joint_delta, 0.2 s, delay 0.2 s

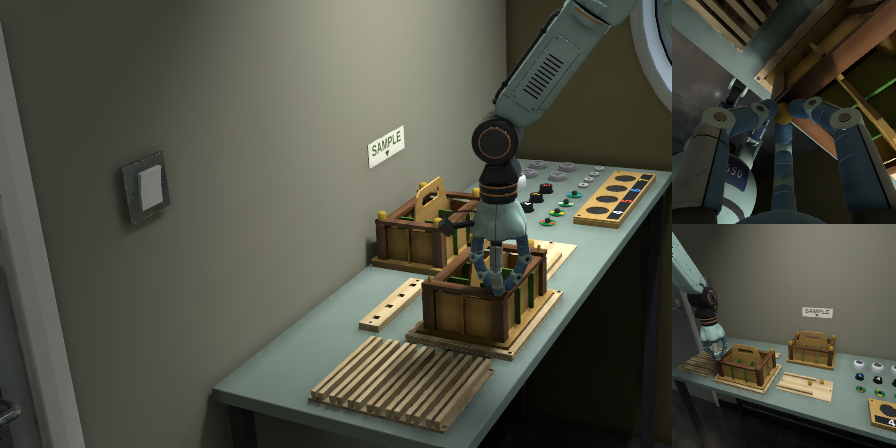R joints -6 14 122 -1 36 88, 381 43 120, 0 0 -100, 15 -99 0, 12, tips 0 -15 146, 12 7 146, -12 6 146. Torso joints 272. Base. Camera 14 1422 772, 40 -85 -35, -91 -40 -8

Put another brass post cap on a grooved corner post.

R500500500500500500508t500495500i504503501m496503501
